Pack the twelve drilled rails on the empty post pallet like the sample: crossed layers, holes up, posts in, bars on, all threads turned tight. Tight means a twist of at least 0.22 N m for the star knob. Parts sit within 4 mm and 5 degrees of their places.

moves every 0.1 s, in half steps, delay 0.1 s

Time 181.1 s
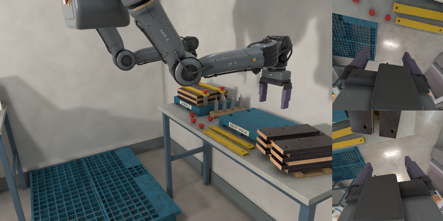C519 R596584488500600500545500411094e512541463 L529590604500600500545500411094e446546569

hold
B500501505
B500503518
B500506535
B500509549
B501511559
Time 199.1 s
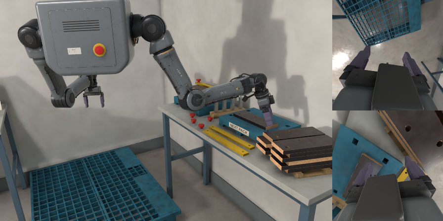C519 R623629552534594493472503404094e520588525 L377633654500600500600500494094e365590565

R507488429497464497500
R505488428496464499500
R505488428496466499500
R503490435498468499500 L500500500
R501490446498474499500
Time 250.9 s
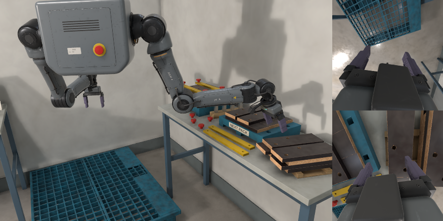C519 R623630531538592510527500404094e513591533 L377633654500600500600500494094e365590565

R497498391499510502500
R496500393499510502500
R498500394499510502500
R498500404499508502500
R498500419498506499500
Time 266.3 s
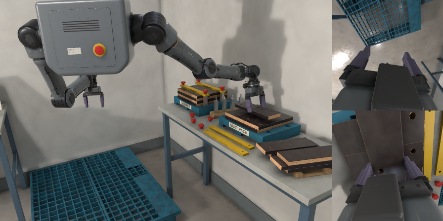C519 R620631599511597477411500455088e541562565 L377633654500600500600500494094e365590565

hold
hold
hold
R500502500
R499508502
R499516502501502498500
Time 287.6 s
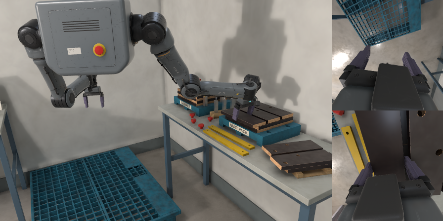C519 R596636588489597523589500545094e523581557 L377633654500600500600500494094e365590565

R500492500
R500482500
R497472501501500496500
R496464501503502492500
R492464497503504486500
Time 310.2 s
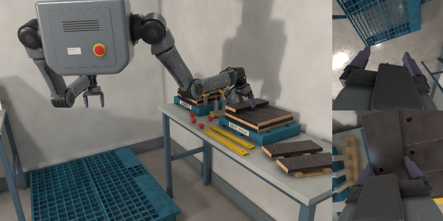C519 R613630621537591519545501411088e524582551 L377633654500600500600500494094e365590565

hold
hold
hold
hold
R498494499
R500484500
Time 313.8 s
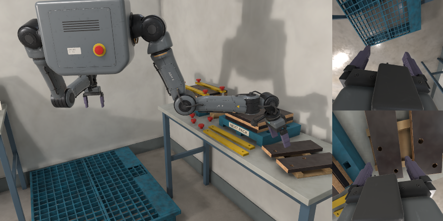C519 R627644527537593506515500401094e517589526 L377633654500600500600500494094e365590565

R563522508500500494500
R557526506500500494500
R543526504
R520528503
R506526500
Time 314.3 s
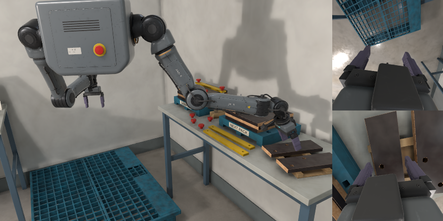C519 R641651529541591506515500401094e529583525 L377633654500600500600500494094e365590565

R500520500
R500512500
R500506500
R500502500
hold
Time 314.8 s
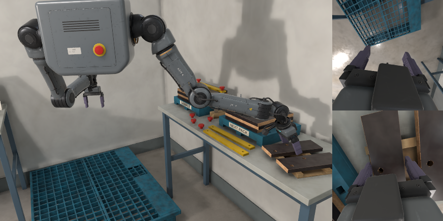C519 R641655529541591506515500401094e530583525 L377633654500600500600500494094e365590565

R498500499501500498484
hold
hold
R502500501
hold
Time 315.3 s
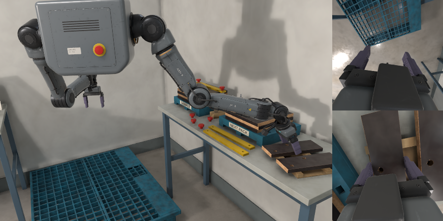C519 R641655529542590507515500401088e530583525 L377633654500600500600500494094e365590565

hold
R500496500500500500490
R500488500
R502474501
R502458501
R503444499
R503434499
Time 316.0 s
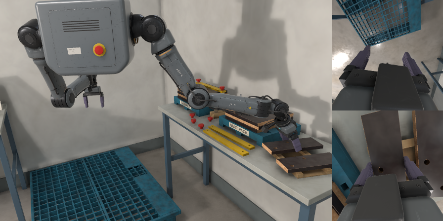C519 R640648529542590506515500401088e528584525 L377633654500600500600500494094e365590565

R502428501
R501428503
R499434510
R496444524500498500500
R491460546500494500500
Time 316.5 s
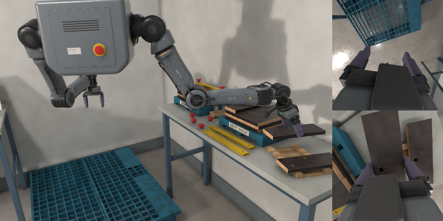C519 R640630530542590507516500401088e527585528 L377633654500600500600500494094e365590565

R488474568500490500500
R484488585500488500500
R480498597500488500500
R479500600500488500500
R478500602502486501500
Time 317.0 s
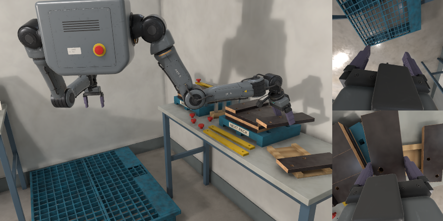C519 R635625552541591510525499403088e524586533 L377633654500600500600500494094e365590565

R478500602502486501500
R478500602500486500500
R478500602500486500500
R478500602500486500500
R481500595501488498500
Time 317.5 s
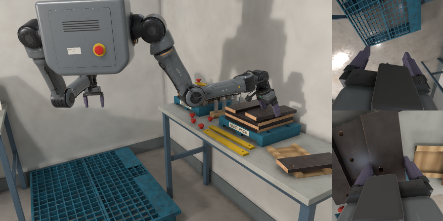C519 R629626580539591515538500407088e524585540 L377633654500600500600500494094e365590565

R483498583503488499500
R485498563502490501500
R491498539
R497498520500498500500
R499498508
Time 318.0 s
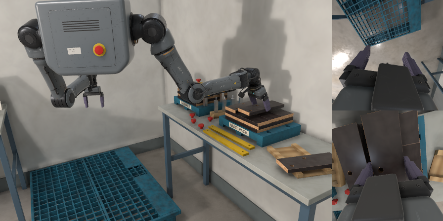C519 R625626598538591519545500411088e525584545 L377633654500600500600500494094e365590565

hold
hold
hold
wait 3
R503498499
hold
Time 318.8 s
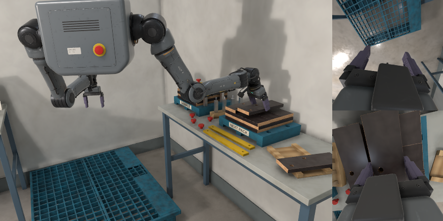C519 R625626598538591519545500411088e525584545 L377633654500600500600500494094e365590565

hold
hold
R499502502
R499508502
R500516500
R500520500
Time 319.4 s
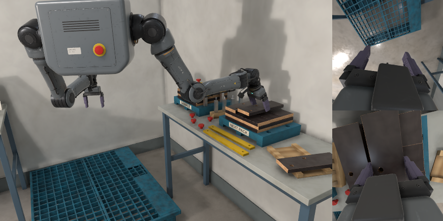C519 R625628598538591519545500411088e525584545 L377633654500600500600500494094e365590565

R498516499
R500510500500500500510
R502506501
hold
hold
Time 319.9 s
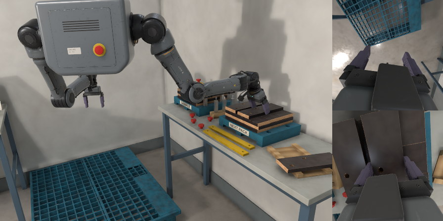C519 R625631598538591519545500411094e525584545 L377633654500600500600500494094e365590565

R498498499
R498492499
R498484499
R500472494
R501464484
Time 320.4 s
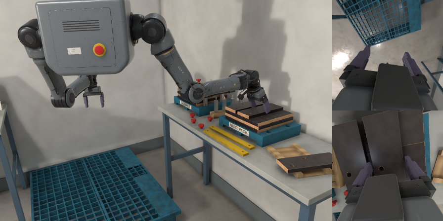C519 R625627598538591519545500411094e525584545 L377633654500600500600500494094e365590565

R503470461502504501500
R502480437501506503500
R503494417501506504500
R503508402503508503500
R503514396503510503500
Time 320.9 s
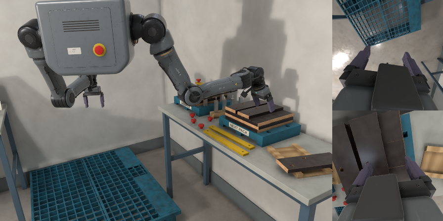C519 R626623579537591519540503408094e520587541 L377633654500600500600500494094e365590565

R504516394501510504500
R506516394499510502500
R504518394499510502500
R502522393499508504500
R504522394499508502500
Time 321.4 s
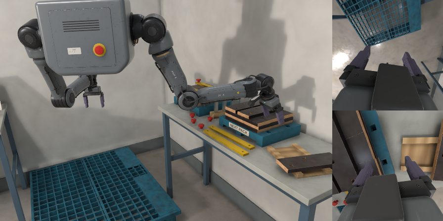C519 R627628550536592516532504405094e518588537 L377633654500600500600500494094e365590565

R506522394499510502500
R504526394497510501500
R507526393497510501500
R505528392496510501500
R504528394496510499500
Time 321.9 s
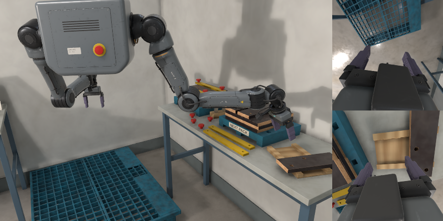C519 R629635520536593512523503403094e521588529 L377633654500600500600500494094e365590565

R503530396496510499500
R504528406496508501500
R504524419496506501500
R502516444498506499500
R501510466498504499500
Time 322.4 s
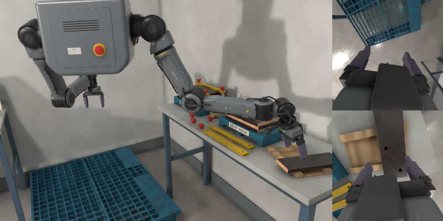C519 R630642496537593507516501401094e524586520 L377633654500600500600500494094e365590565

R501504485
hold
hold
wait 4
R500502500
hold
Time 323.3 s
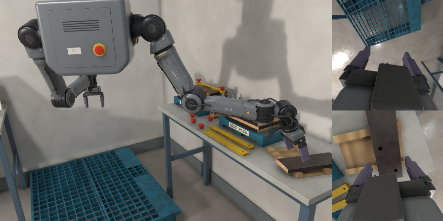C519 R630643495537593506516500401094e524586519 L377633654500600500600500494094e365590565

hold
hold
R512504502501500498500
R528510505
R549516506499500496500
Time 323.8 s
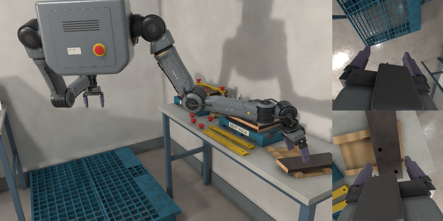C519 R633645495537593506516500401094e527584518 L377633654500600500600500494094e365590565

R563522507501502492500
R557526506
R542528506501500496500
R522528503
R506526502
